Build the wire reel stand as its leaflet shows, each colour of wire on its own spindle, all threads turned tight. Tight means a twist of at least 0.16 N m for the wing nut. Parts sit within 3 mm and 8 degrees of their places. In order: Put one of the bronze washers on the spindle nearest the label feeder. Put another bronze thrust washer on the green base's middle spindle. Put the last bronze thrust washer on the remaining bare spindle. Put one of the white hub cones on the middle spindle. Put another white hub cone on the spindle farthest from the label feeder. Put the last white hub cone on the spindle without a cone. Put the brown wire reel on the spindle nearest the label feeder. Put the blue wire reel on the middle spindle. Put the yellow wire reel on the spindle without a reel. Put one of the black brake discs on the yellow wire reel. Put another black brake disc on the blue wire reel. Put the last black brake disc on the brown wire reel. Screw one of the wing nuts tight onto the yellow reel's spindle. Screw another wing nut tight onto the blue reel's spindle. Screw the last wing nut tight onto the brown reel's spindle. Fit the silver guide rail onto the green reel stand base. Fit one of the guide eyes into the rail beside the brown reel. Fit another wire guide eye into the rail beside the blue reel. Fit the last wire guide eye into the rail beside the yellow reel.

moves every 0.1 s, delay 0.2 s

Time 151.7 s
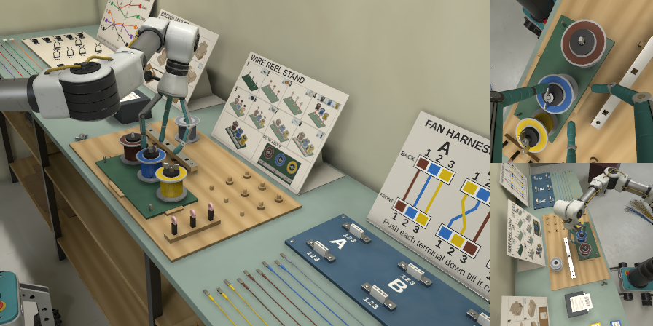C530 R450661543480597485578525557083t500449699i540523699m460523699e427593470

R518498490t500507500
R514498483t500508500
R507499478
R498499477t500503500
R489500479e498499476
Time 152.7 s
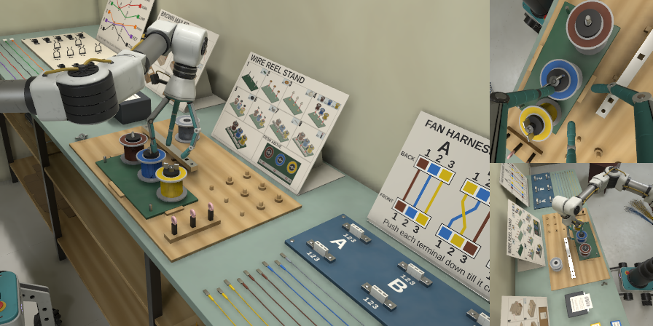C530 R454661537480597485579525557076t500460699i540523699m460523699e427593465

R492499522t500494500
R499500524t500496500
R509499520
R515499515t500502500
R519499506t500504500
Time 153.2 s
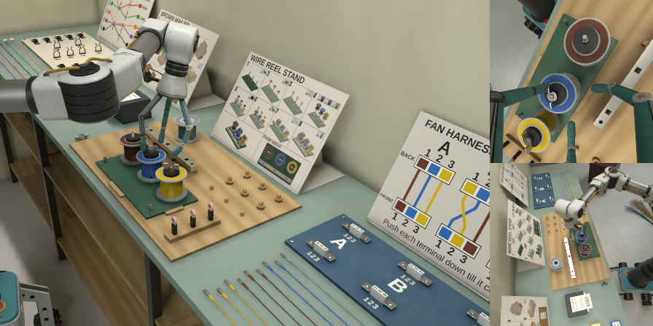C530 R449662542480597485578525557083t500449700i540523699m460523699e427593468

R520499498t500506499
R518498489t500508499
R513498482t500509499
R505499477t500505500e499498482
R496499477
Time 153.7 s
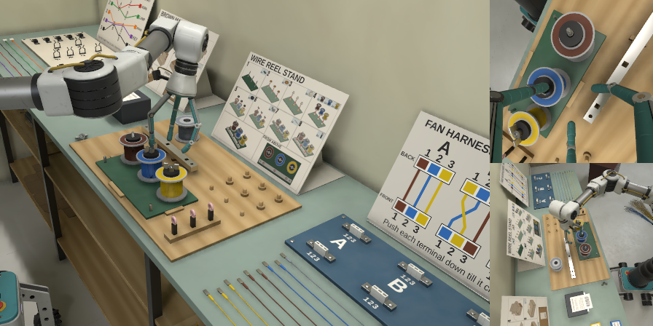C530 R455662545480597485578525557081t500451699i540523699m460523699e427594474

R488499480
R481499486t500497501
R477500495t500496501
R476500504t500493501
R480500513t500493500
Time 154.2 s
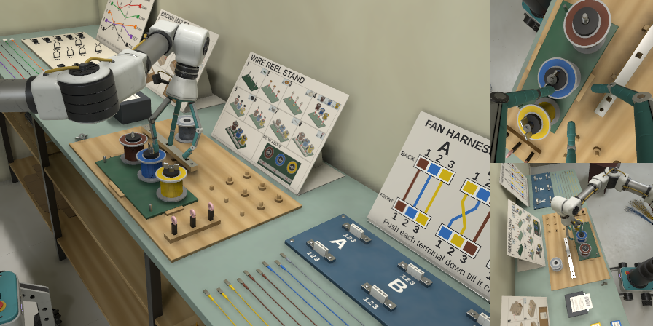C530 R455662537480597485579525557076t500460699i540523699m460523699e427593466

R486499519t500493500
R494499523
R502498523
R510499519
R516499513t500502500
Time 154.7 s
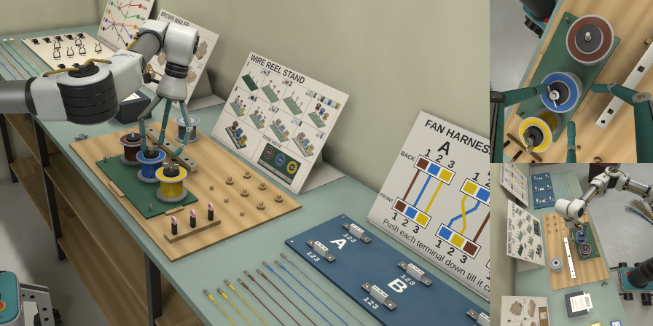C530 R449662540480597485578525557082t500450700i540523699m460523699e427594467

R519499504t500504500
R520498496t500506499
R517498488t500508499
R513498481t500509499
R504499477e499498482
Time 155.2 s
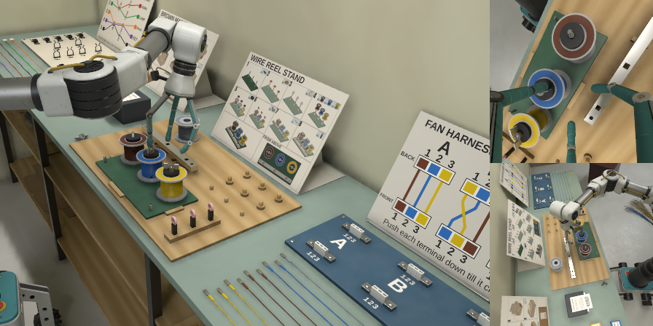C530 R454662545479597485578526557084t500447700i540523699m460523699e427594474

R495499477
R486499481t500499501
R480499487t500497501
R478499497t500495501
R478499504t500493501
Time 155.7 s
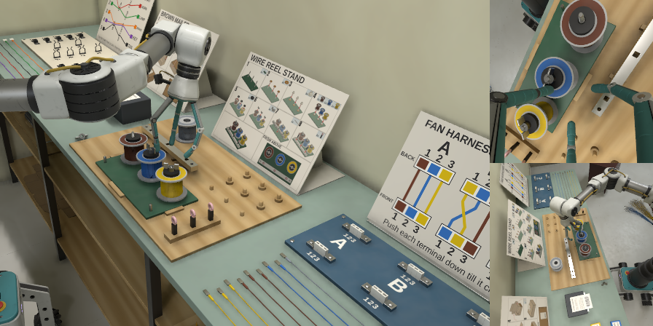C530 R456662538480597485579525556076t500459699i540523699m460523699e427593467

R480498503503497496500t500492501
R482496498506495492500t500494500
R483493493509493488500t500495500
R483492492510492487500t500502500i498499500m502499500
R485492493510491488500t500511500i493496500m507496500
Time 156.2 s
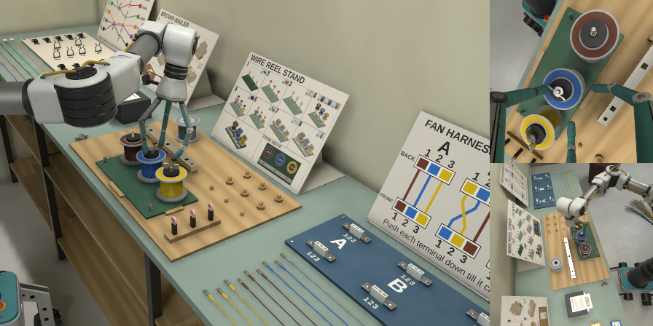C530 R450662537483598487578521559081t500453700i540523699m460523699e426593462

R486494494508491490500t500512500i490494500m510494500
R487495494506491493500t500512499i490494500m510494500
R488497495504492496500t500513500i490494500m510494500
R491499497503493498500t500512500i490494500m510494500
R495500499501494499500t500512500i489494500m510494500
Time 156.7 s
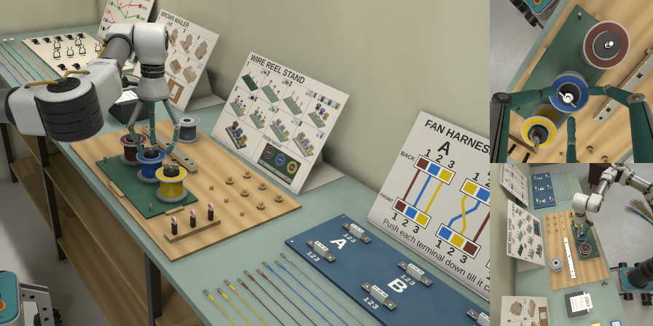C530 R445660535499600498572502569058t500464700i531517699m469518699e423594448

Rt500513500i490494500m510494500
Rt500511500i490495500m510494500
Rt500505498i494497498m506497498
Rt500511496i487493496m513493496
Rt500517494i480489492m518490493
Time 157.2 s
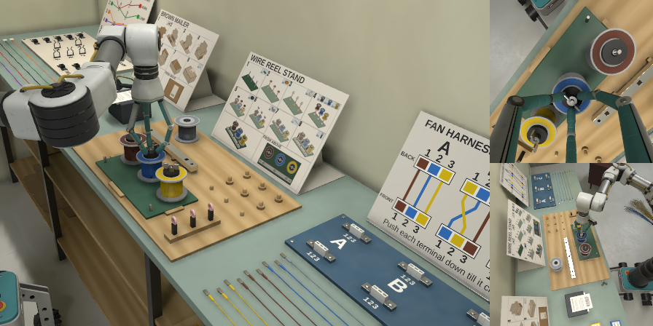C530 R444660534501600500567500574021t500483700i515508700m485508699e423594445

Rt500512497i486492495m512493496
R498498501500503500500t500512496i484490493m514493494
R498498502500519500500t500514495i482488492m517492493e499497498
R498498502501537500500i481487492m518492493
R498498502501551500500
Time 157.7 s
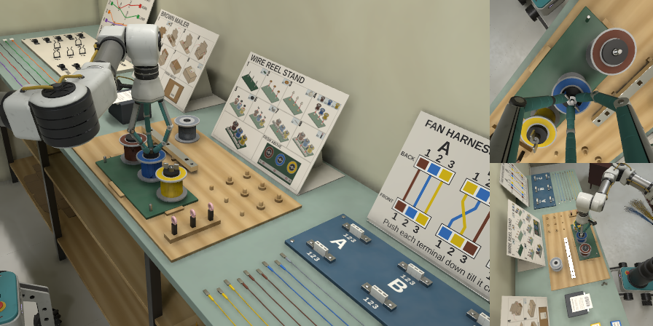C530 R444660534501600500567500574012t500488698i512508699m490505698e423594445

R498498502501558500500
R498498502500561500500e499496498
R498498503500561500500i479489491m516493493
R498498503500552500500
R498498504501541499500i476493491m512491494
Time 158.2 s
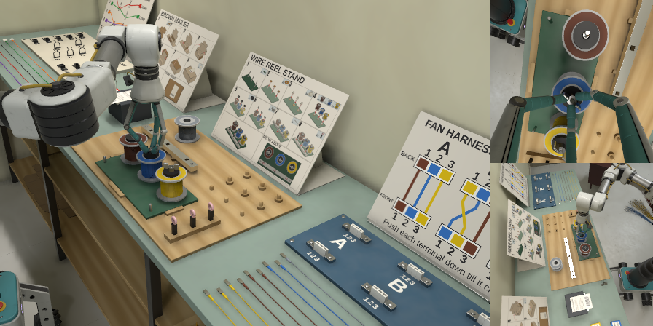C530 R444660533500600500597500524012t500488698i514505699m492505698e422593445

R499498505501532499500i474494491m510490495
R499498505501526499500
R500498505501521500500
R500499502500496500500i472495490m508490495
hold
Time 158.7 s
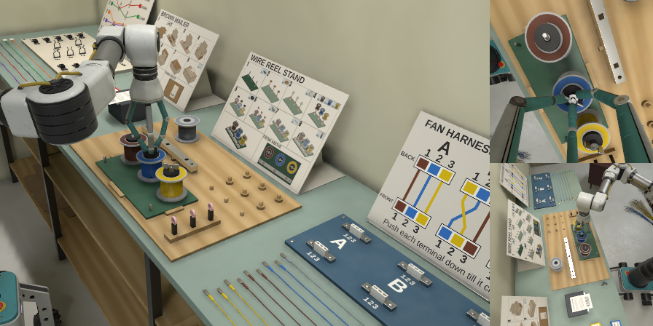C530 R443660533501600500595499470011t500489698i517505700m495505697e422592445

Rt501511496i469497489m506491496
hold
Rt501511496m509492495
R500499502500499500500t501507497i482495494m506495497
R500498502500496500500t500502499i496499499m502499499
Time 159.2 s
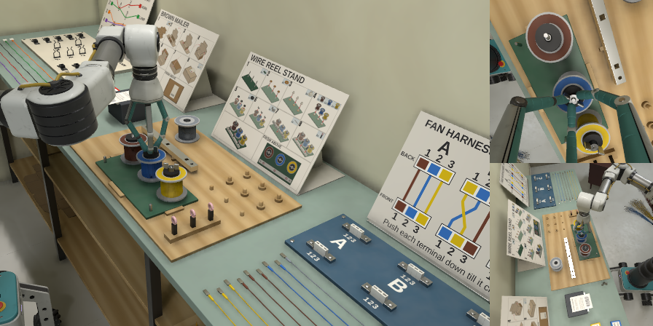C530 R443660533501600500597499474010t500490697i516507699m494504697e422593444

R500498502500494500500t500499500i501500500m499500500
Rt500499500i501501500m499500500
R499495502500497500500t500498500i501501500m498501500
R499487502t500498500i501502500m498501500
R496478505t500496500i502502500m497502500
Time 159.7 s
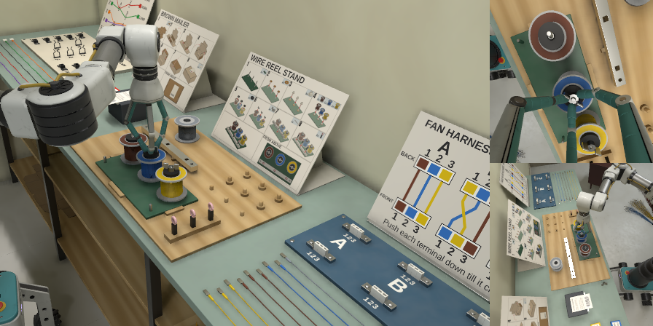C530 R443660533500600500598500479014t500489698i518507700m493505697e422593444

R486472514500502499500t500488501i506505500m489506502
R475473525500504499500t500479501i510508500m484509502e504485519
R462483538500506500500t500478502i510508500m484509502e506485526
R454493544500507500500t500491501i505504500
R449501548500507500500m495502500
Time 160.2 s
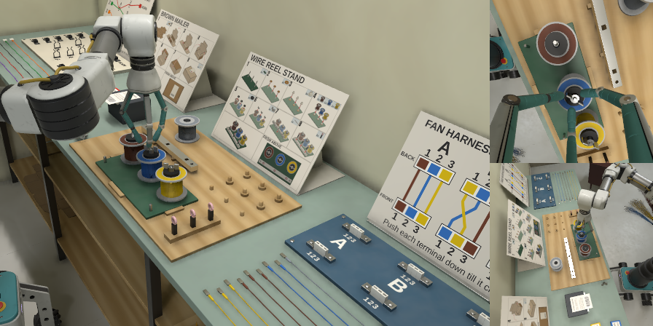C530 R440654536501600500598499479037t500474699i525513700m481511699e423590447

R447504549500507500500t500503500m498501500
R447505550500508500500
R446506551500508501500
R446506551500508501500e503494553
R446506551500508501500
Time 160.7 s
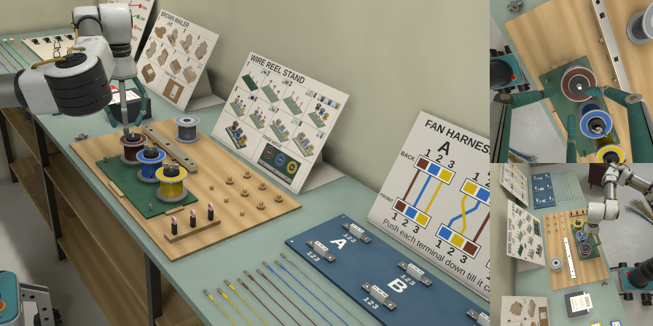C530 R422653553501600499595499470055t500466700i530517700m471517699e425586462

R446505550501508500500
R446506550501508500500
R447507550501508500500
R447510550501508500500
R449517548501508500500
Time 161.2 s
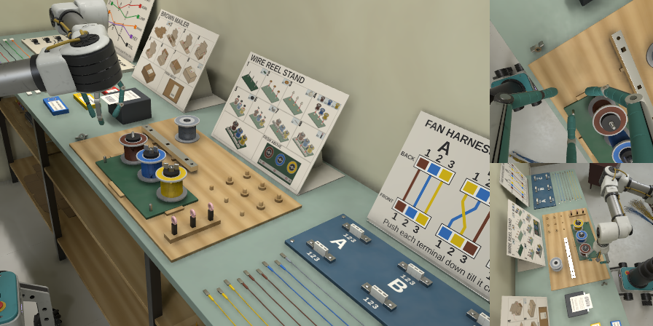C530 R401656572501600499591499460055t500466700i530517700m471517699e425584485

R452525545500508500500
R457534540500508500500
R464537533501507500500e489516540
R473534524501506500500e492515528
R482526516e495514518
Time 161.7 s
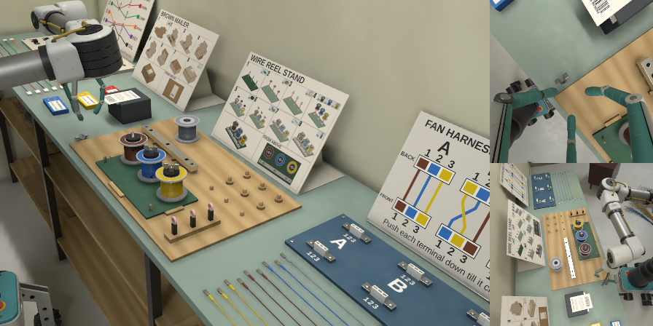C530 R382663590501600499587499450055t500466700i530517700m471517699e420586507

R490516509e498511509
Re499506504
hold
R498500500
hold
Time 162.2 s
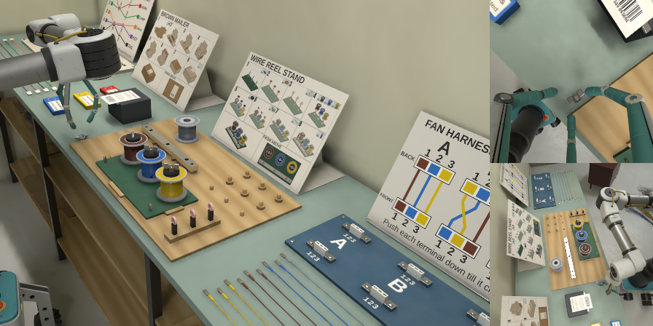C530 R375673596500600500584500445055t500466700i530517700m471517699e418591516

hold
R499501500500505500500
R498503501500509500500e499496501
R493505502499509501500e488459508
R495505501499509501500e470416513
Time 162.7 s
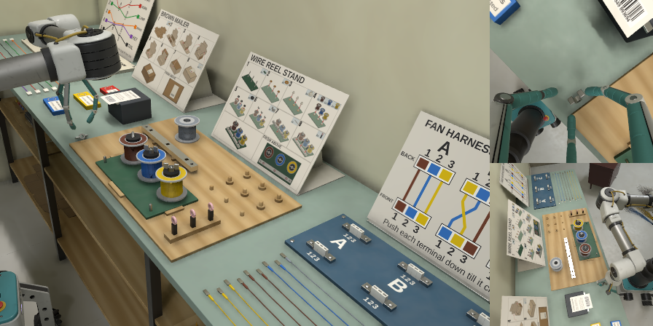C530 R375673596500600500583500445055t500466700i530517700m471517699e418591516

R500503500500510500500e461402514
R504502500501510499500e462420512
R505502500501511500500e467444510
R503504500501512500500e458446515
R501505500500515500500e448446522
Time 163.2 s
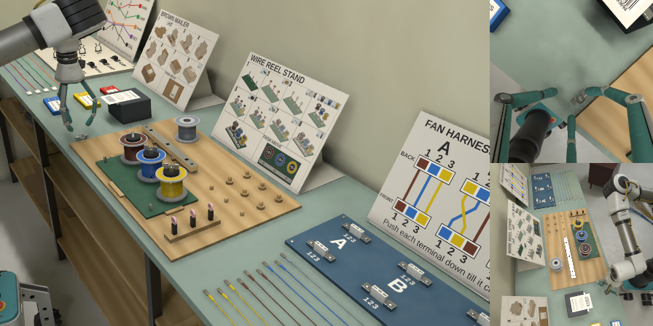C530 R374675596500600499576499435055t500466700i530517700m471517699e408566520

R501505500500516499500e445451524
R501504501500515500500e452464522
R502503501501510500500
hold
hold
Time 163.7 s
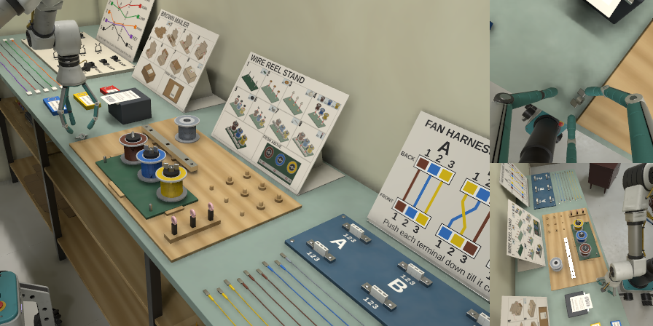C530 R375677596500600500563500422055t500466700i530517700m471517699e390547527

R499500500
hold
hold
R498505500499501499500
R498512500e493504511
R498516500e492505513
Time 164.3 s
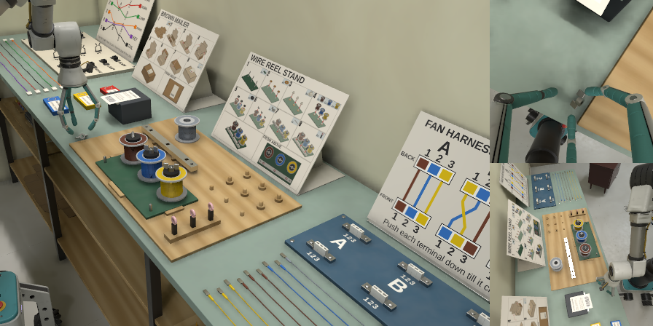C530 R375678596500600500559501419055t500466700i530517700m471517699e386544528

R499516500t500503500i497499500m502499500e492505513
R499512501t500509500i492496500m507496500
R499508500t500507500i494497500m505497500
Rt500505499i493496498m506496499
Rt500503498i492496497m507496498
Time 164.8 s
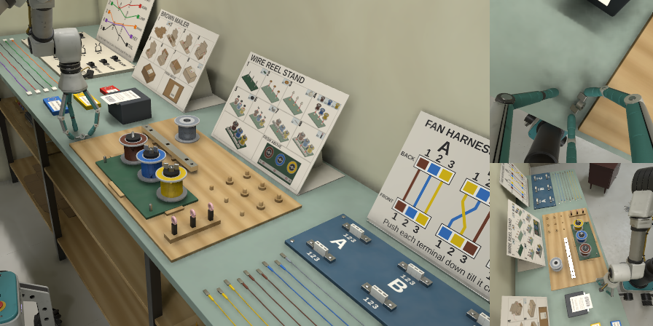C530 R375683596500600499558499419048t500470700i527515700m474515699e383545532

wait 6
R499500501
hold
hold
hold
hold
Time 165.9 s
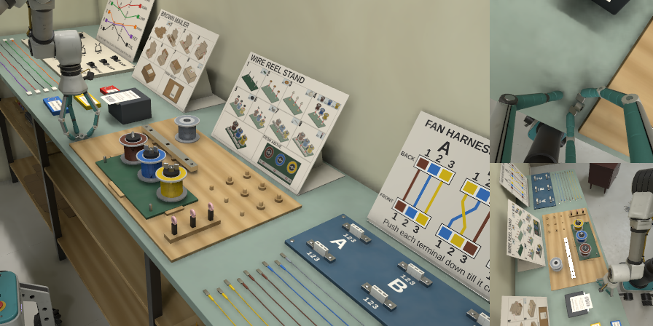C530 R375684596500600499558499419039t500477698i524511699m475512699e382545533

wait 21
R499490500
R500480500501500500500
R504476499505500503500
R508480497511500507500
R511488495516500511500
R513495494519500514500
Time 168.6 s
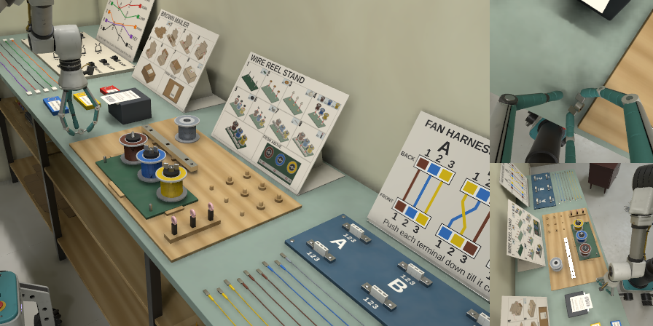C530 R376679597499600502558502419039t500477698i524511699m475512699e383543530

R514500494521501515500
R514503494521501516500
R513504495519501514500
R510504496516500512500
R507503497511500508500
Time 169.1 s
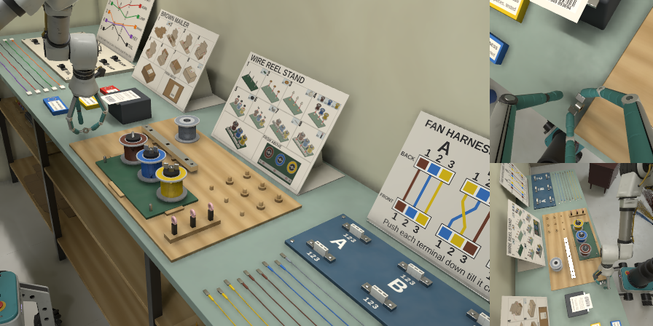C530 R380678596481594526554533423039t500477698i524511699m475512699e399545512

hold
hold
hold
hold
hold
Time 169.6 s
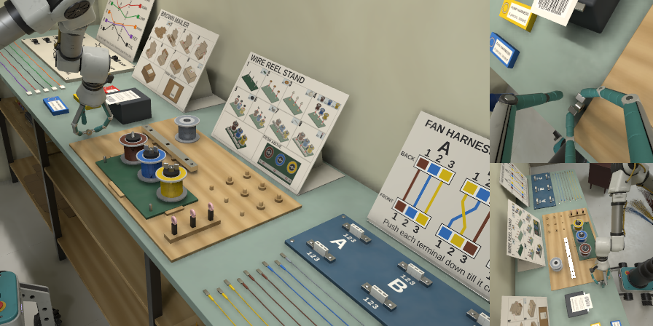C530 R382678596472588537551547427039t500477698i524511699m475512699e409553501

hold
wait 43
R498502501500500498500
R498505501499499497500e491493513
R497507501498499496500
R498507500498499496500
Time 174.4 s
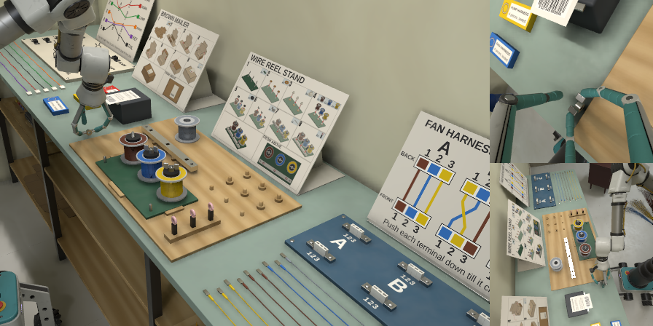C530 R382679596473589537551546428039t500477698i524511699m475512699e409552501

R500505497500499498500e492494509
R502502495503499500500e500498497
R503499494504500502500e507503487
R503497495505500503500e513509481
R503496495505500503500e516512477
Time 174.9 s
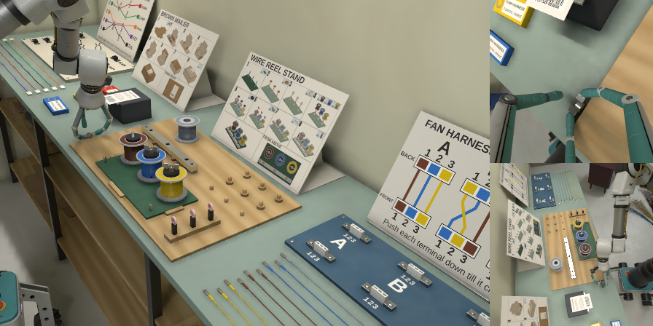C530 R382681595475589537553545428039t500477698i524511699m475512699e404549506

R502496496505500503500e517514476
R502496495505500503500e517515475
R502497495505500504500e517516475
R503498495506500504500e517517474
R503498495506500504500
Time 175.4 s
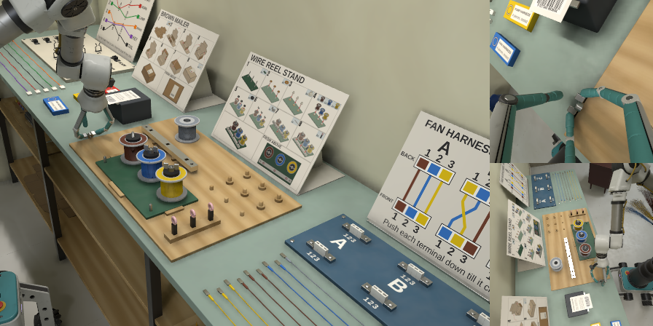C530 R384680594471585543551552431039t500477698i524511699m475511699e409552499

R503499494506500503500
R503499494505500503500
R504500492505500504500
R505501491505500504500
R505502491t500498501i496501500m504501500
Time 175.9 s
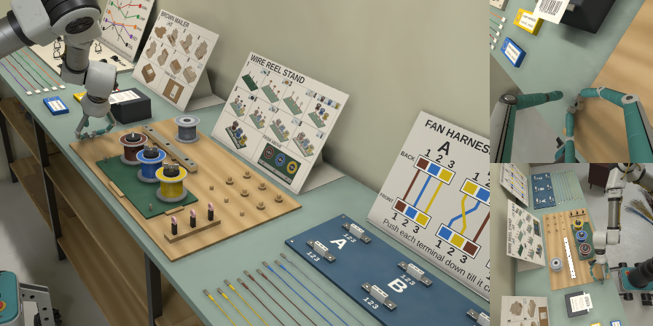C530 R385679592467580549548559436039t500477698i524511699m475511699e415557490

Rt500493501i502504500m499504500
Rt500490502i505505501m496505501
Ri505505500m496504500
hold
Rt500499500i501501500m497503500
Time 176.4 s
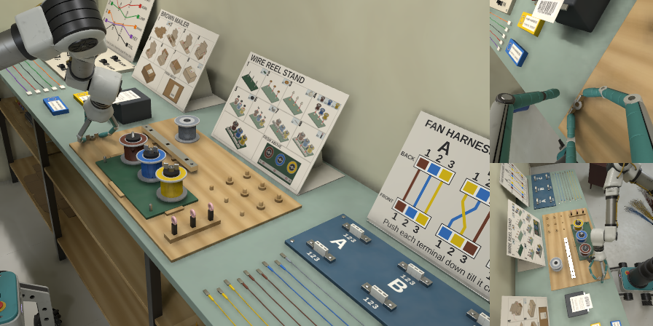C530 R387679590464577552546563438050t500468699i527515699m473515699e419563482

hold
Rm497503501
hold
Rm497503501
R498498500
R498490500m496504501
R498481500500499499500
R499473500499495495500m498502500
R499471500497490489500t500503500i498499501m503498500
R498477502494481481500t500509500i493496501m508494500
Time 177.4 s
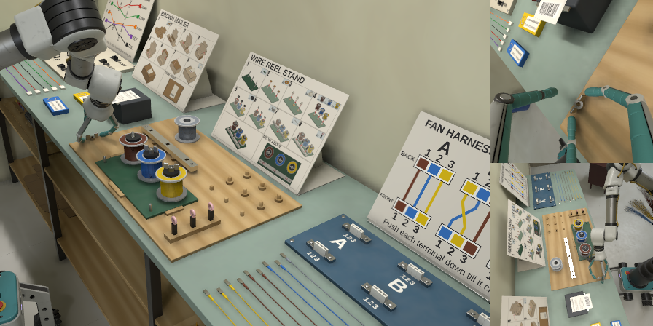C530 R387677590464577552546563438057t500466700i529517699m468519700e419562481

R497485503491473474500t500511500i490494500m511493500
R496492505489466470500t500506500i495497500m509494500
R497495505487462470500t500504500i496498500
R497497505485460471500t500504499i495497499m504498499e480485549
R497498504483460474500t500501500i498499500m501500500e480490551
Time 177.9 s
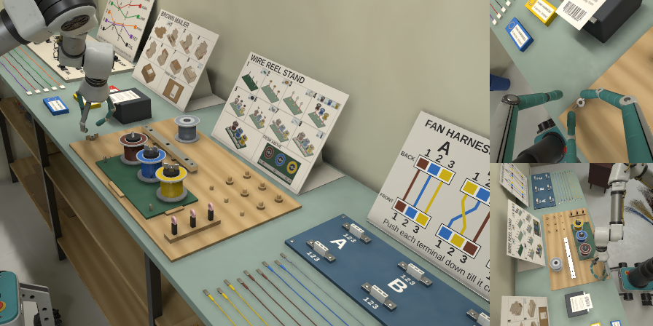C530 R387670589473588538574545450035t500477700i521512700m479512700e413553487

R496499504483462478500e480493549
R496499503484466482500
R497499502486473487500
R498499502490480491500
R498500501493488494500
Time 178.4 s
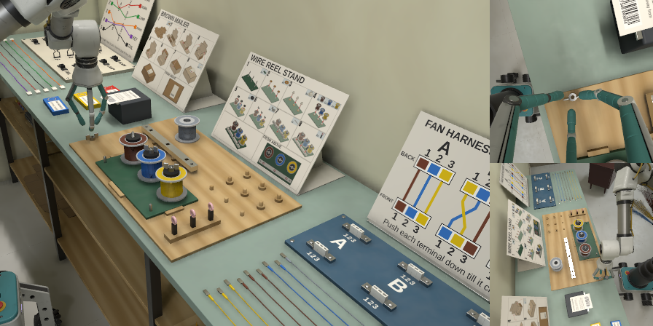C530 R387671588492599510599509491031t500478700i518511700m481511700e405548505

hold
hold
hold
hold
R500506501500499500500
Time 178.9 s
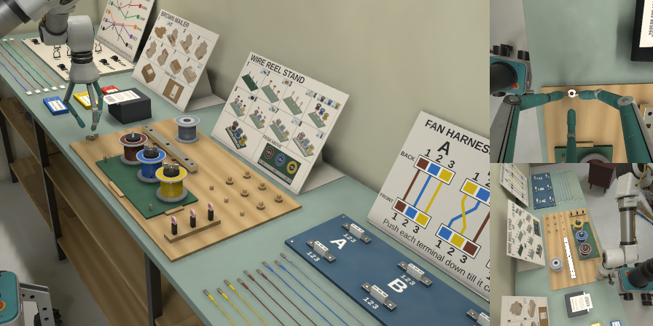C530 R388671588500600500600500508031t500478700i519511700m481511700e402549512

R500513501501498501500
R499521501
R499524501
R499522500500499500500
R498517501t500503500i497498500m503498500
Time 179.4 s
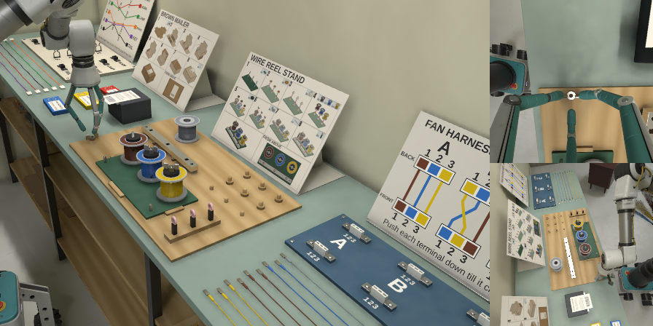C530 R388675588500600500599500510031t500478700i519511700m481511700e403551513

R499512500t500505500i495497500m505497500
Rt500505500i495497500m505497500
R499503500t500505500i495497500m505497500
Rt500505500i495497500m505497500
Rt500506500i495497500m505497500
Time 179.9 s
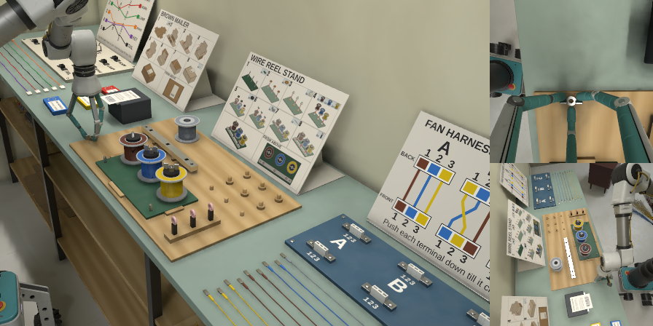C530 R388681588500600500599500511020t500483700i514508700m486508700e404554515

Rt500506499i499500499m501499499
Rt500503499i495498498m505497498
Rt500508497i489493495m512493495
Rt500512495i482489493m518489493
Rt500514495i481489492m520488492
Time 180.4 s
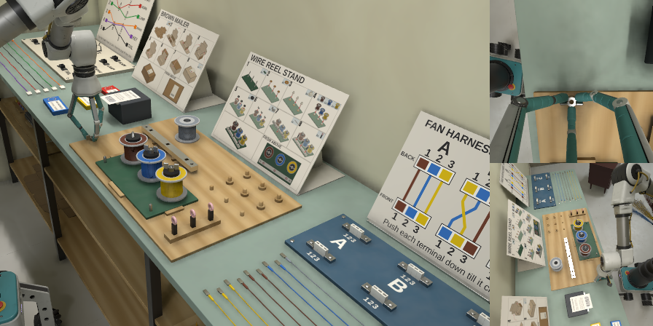C530 R388681588500600500599500511015t500487700i511507700m488508700e404554515

R499498501t500510497i486493495m514491495
R499490500i487493495e498495497
R501480499500499500500
R505471496500493500500
R509468491500484500500
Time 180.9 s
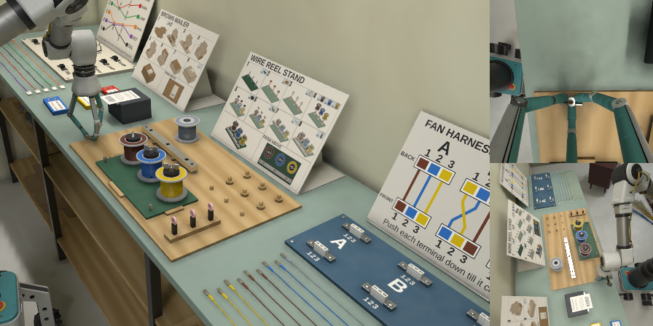C530 R388680588500600500599500511012t500487700i510506699m489507700e404554515

R516470486500471500500
R520474483500460500500e517504465
R524479480500453499500e519509464
R526482479500450499500t500511496i486491494m515489493e518510464
R528484478499449499500t500513495i484490493m517488492e519514463
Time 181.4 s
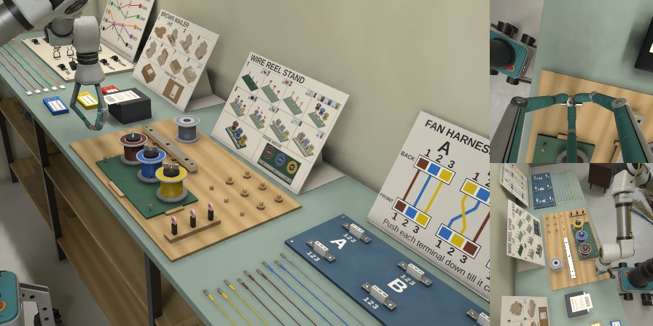C530 R393669584499600501592500540012t500487700i510506699m489507700e407552506

R529484477499448500500t500514495i483490493m519487492e518516464
R529485476499448500500m518487492e516515463
R528484476500448500500e514515464
R528485476500448499500e512514465
R528484477500448499500e510513466
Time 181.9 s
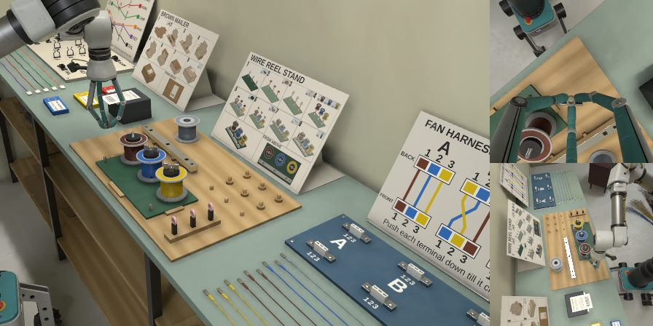C530 R405663575499600501546500589012t500488699i510506699m489507700e414556492

R528485477500448499500
R528485477499448499500
R529485477499448499500
R528484477499449499500e505512472
R526485479500453500500e504512473
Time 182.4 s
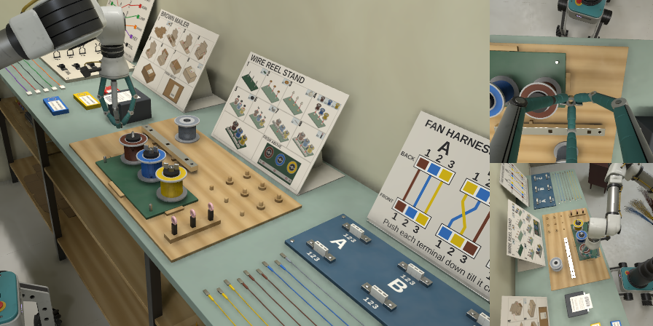C530 R416658567500600501479499598012t500488699i510506699m489507700e418561478

R522487481500458500500e502508477
R517490486500467500500e502508483
R512492490499475499500
R507495494499485499500
hold
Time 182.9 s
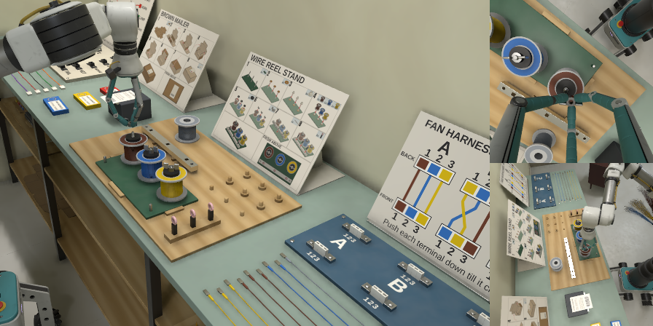C530 R426653559499600501429499571012t500488699i510506699m489507700e420565469

hold
hold
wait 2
R498503498500500501500
R497507496
R497510495500500502500
